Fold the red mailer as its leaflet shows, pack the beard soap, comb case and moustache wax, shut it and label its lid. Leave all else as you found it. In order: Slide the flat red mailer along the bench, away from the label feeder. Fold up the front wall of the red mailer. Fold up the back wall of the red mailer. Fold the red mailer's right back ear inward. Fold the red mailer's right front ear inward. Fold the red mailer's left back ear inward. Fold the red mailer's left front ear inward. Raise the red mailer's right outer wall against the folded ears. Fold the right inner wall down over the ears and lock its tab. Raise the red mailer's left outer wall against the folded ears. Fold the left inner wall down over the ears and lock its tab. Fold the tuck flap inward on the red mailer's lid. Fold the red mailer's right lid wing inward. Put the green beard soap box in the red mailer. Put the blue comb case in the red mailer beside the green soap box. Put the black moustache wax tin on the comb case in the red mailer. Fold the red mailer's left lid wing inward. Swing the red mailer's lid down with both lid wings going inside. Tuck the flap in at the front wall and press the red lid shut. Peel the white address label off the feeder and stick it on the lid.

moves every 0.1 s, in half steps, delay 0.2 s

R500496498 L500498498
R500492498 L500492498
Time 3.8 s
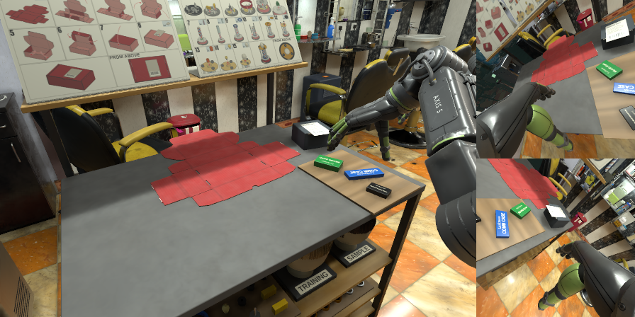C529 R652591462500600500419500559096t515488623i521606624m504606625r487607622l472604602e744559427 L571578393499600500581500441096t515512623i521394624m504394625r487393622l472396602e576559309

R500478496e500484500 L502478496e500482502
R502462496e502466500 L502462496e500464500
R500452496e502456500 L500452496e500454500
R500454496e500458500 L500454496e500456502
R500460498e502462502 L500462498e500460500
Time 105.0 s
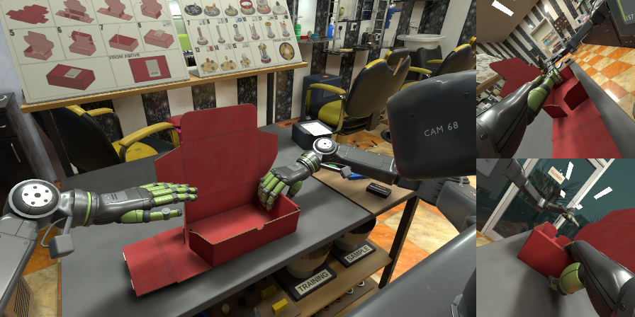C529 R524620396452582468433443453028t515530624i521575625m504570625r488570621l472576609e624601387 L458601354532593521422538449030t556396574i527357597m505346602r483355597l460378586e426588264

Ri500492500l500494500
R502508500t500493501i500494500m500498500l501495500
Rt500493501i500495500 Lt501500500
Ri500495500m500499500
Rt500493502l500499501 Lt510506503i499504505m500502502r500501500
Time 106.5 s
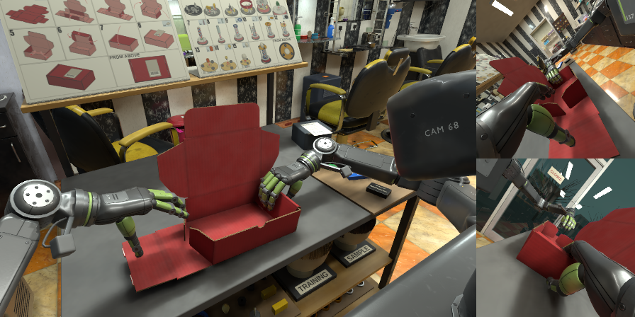C529 R524619396452582468433443453027t515527624i521568625m504570625r488570621l473572609e624601387 L458602355532593521422538450096t519509624i521393624m504393625r487392621l471395602e427588265

Ll500500501
Rt499488501 Ll500501501
Rl499500499 L506496503498500502500t500495501i500505501m500506500r500507500l500504502
Rt499487502i500498499 L527490511493502513500t500489501i500512501m500512500r500513500l500509505e500478524
L552482521486504524500t500487501i500514501m500512500r500512500l500508504
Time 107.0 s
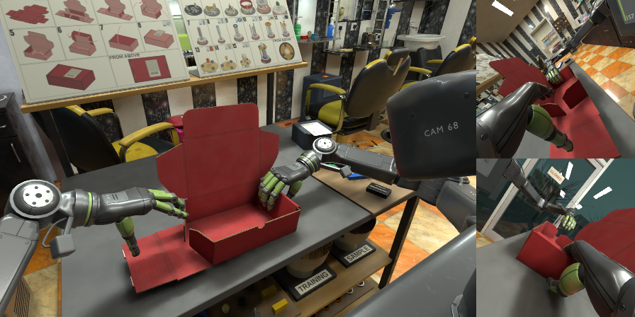C529 R523619396452582468433443453028t515526624i521569626m504570625r488570621l473572610e624601387 L458602354532593521422538449096t515512623i521394624m504394625r487393621l472396602e426588265

L567478527483506530500i500508500m500506500r500506500l500504502
Rt500486502l500499500 L567480527483506530500t500491501i500503501m500502500r500505500l500505502
L565480525483506530500t500496500i500503500m500505500r500505500l500503501
Rl501499501 L561488524485506528500t500491500i500505500m500503500l500502501
Rt499485501l501499501 L548518519488506521500t501482499i500510500m500505500
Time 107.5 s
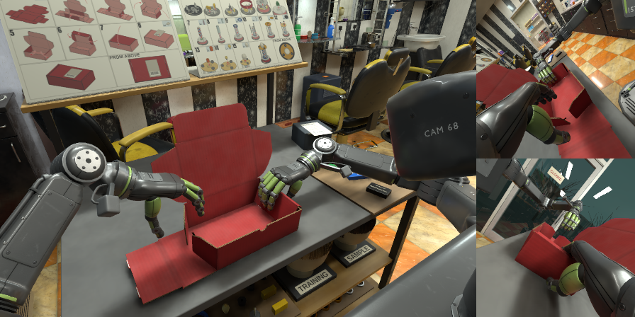C529 R524619396452582468433443454028t515526624i521569625m504570625r488570621l472572609e624601387 L468598359516598510416518449077t515499624i521408625m504406625r487406621l472405607e428580278

Rt499484501 L533548513491504515500t500498500i501500500m500502500
L517568506t500507500i500497500e503516510
Rt499484501 L506576501500500502500
Rt499484501 L500578500
Rt499484501 L502574500
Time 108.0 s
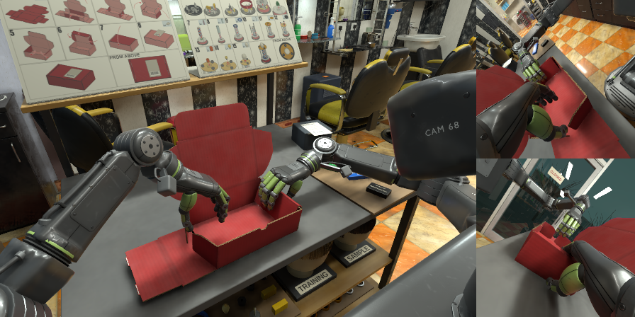C529 R524619396452582468433442453029t515526624i521569625m504570625r488570621l472572609e624601387 L480606364496600497412495453062t515489625i521413626m504411625r487410621l472408608e432577291

Rt499484501i500499500 L502552500
Rt499483501 L502530498
Rl500498500 L500518500
Ri500498500 L502518500
hold
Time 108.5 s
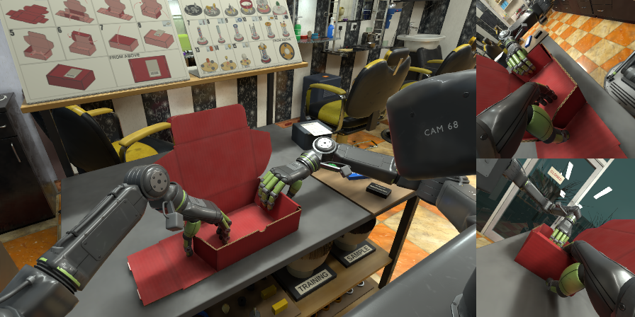C529 R523619396452582468433443453030t515525624i521570625m504570625r488570621l472572609e624601387 L480622364496600498412495452070t515496625i521411626m504411625r487410621l472408608e432585289

L500514500
L500514500
Lm500499501
R504512502t500485502l501499499
R508504503502500496500i500497500
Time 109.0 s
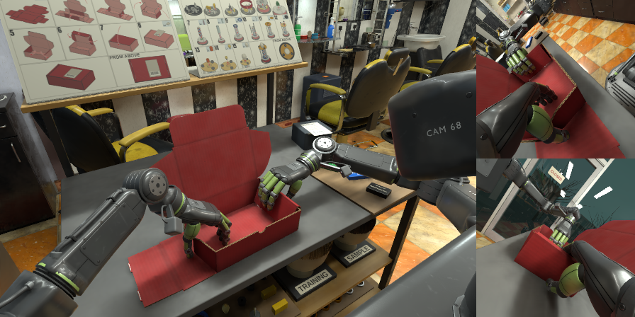C529 R523619396453582468433443453031t515524624i521570626m504570625r488570621l472571609e624601387 L480623364497600499412497452069t515496625i521411626m504411625r487410621l472408608e431586288

R513494505503500492500t500486502 Lm500498501
R515484505505500491500t500487501
R515480505505500491500 Li500499499
Rt500498499i500498499
R504492502t500509499l500500501
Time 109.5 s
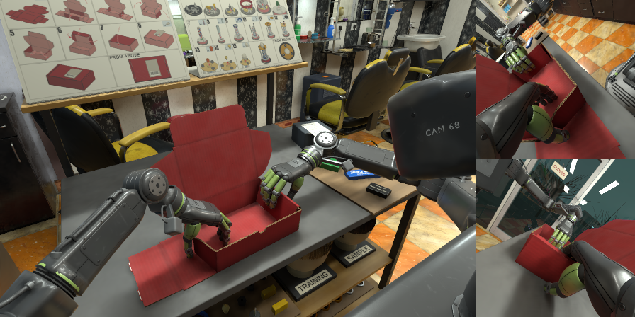C529 R526617396458586471429449451042t515513626i521569626m504570625r488570621l473571609e624598387 L480623364498600499412498453070t515496625i521411626m504411625r487410621l472408608e431586288

Rt500512499
Rt500510499 Lm499498502
hold
Li500499501m499497502
Rt500501500 Li500500501
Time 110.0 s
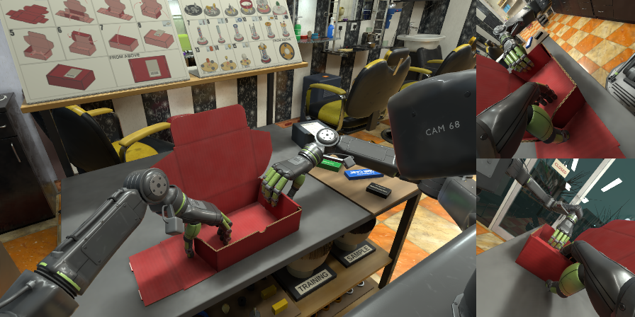C529 R526616397459587471429450451032t515522625i521569626m504570625r488570621l473572609e624597387 L481623365497600499412497453070t515496625i521411625m504411625r487410621l472408608e431586288

hold
hold
Li500501500
Ri500497499
Rl500500499 Lm499498502
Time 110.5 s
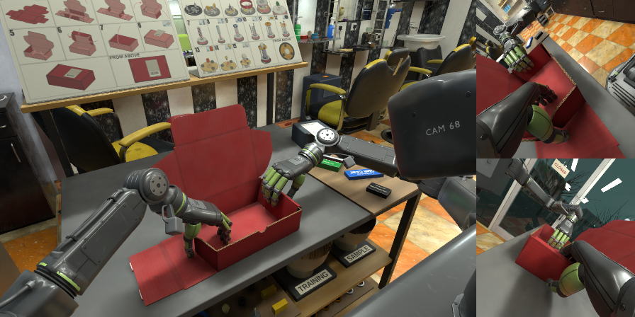C529 R526616397459587471429450451031t515524624i521569626m504570625r488570621l473572610e624597387 L481623365497600500412497453071t515496625i521410625m504410625r487410621l472408608e431586288

Li500502500
hold
Li500501500
Rl500500501
Li500499500m499499502
Ri500498500
hold
